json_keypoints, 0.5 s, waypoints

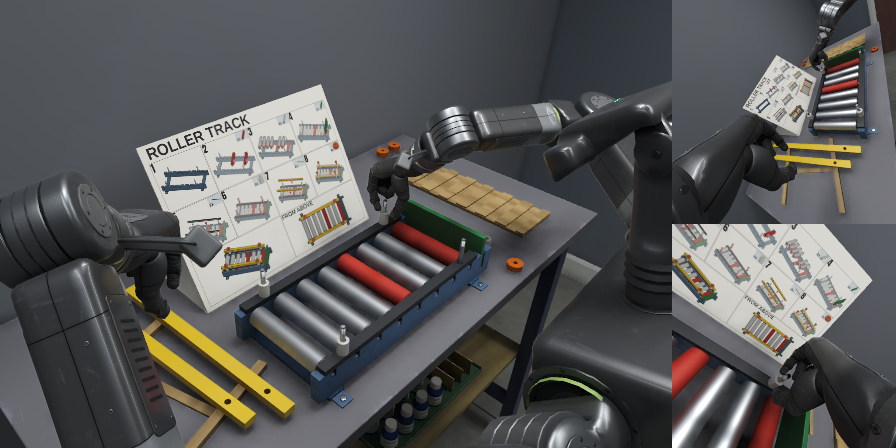R 563 -129 101, 3 1 -100, 100 0 3, 12, tips 15 28 124, 16 66 125, 6 43 76, -10 40 66, -21 40 60. L 449 392 282, 11 -13 -99, -63 76 -17, 12, tips 15 -27 124, 15 -66 125, 7 -43 74, -10 -40 66, -21 -39 59. Base. Camera 1 607 693, 57 -60 -56, -72 -70 2
{"right": {"points": [559.0, -129.6, 221.0, 547.2, -128.9, 100.5, 579.0, -129.1, 101.6], "thumb": [15.2, 27.7, 123.8], "index": [15.5, 66.0, 125.1], "middle": [5.9, 43.1, 75.8], "ring": [-9.8, 40.3, 65.6], "little": [-21.0, 39.5, 59.5]}, "left": {"points": [436.1, 407.5, 399.9, 439.0, 404.5, 278.9, 459.2, 380.0, 284.3], "thumb": [15.3, -27.4, 124.1], "index": [15.1, -66.0, 125.5], "middle": [6.7, -43.0, 74.1], "ring": [-9.5, -39.8, 65.7], "little": [-21.1, -38.7, 59.1]}, "base": [0.0, 0.0, 0.000]}

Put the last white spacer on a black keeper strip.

{"right": {"points": [533.1, -160.2, 266.9, 519.7, -161.3, 146.4, 554.2, -157.3, 147.5], "thumb": [15.2, 25.7, 123.8], "index": [15.5, 68.0, 125.1], "middle": [5.9, 43.0, 75.0], "little": [-20.7, 39.5, 59.6]}, "left": {"points": [435.9, 407.8, 399.9, 438.8, 404.9, 278.9, 459.0, 380.3, 284.3], "thumb": [15.4, -28.0, 124.1], "index": [14.9, -65.7, 125.4], "middle": [6.6, -43.1, 74.3], "ring": [-9.5, -39.8, 65.8], "little": [-20.8, -38.9, 58.7]}}
